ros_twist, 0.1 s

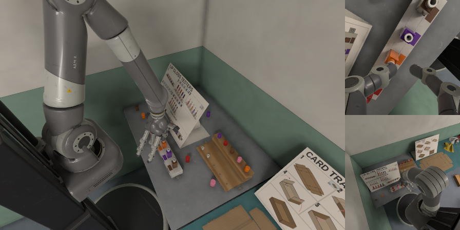R 360 -51 112, -4 -1 -100, -98 -19 4, 21, tips 0 -22 174, 30 118 163, 0 23 178, -30 124 157. Base. Camera 47 -483 831, 47 51 -72, 71 -70 -3

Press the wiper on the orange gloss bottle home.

twist: {linear: {x: -0.002, y: -0.001, z: 0.006}, angular: {x: 0.00, y: 0.00, z: 0.00}}
gripper: {position: 0.028}
thumb: {thumb_x: 0.000, thumb_y: -0.015, thumb_z: 0.010}
index: {index_x: 0.000, index_y: -0.012, index_z: 0.010}
middle: {middle_x: 0.000, middle_y: 0.000, middle_z: 0.000}
ring: {ring_x: 0.000, ring_y: 0.000, ring_z: 0.000}
cmd_vel: {linear: {x: 0.000, y: 0.000}, angular: {z: 0.00}}
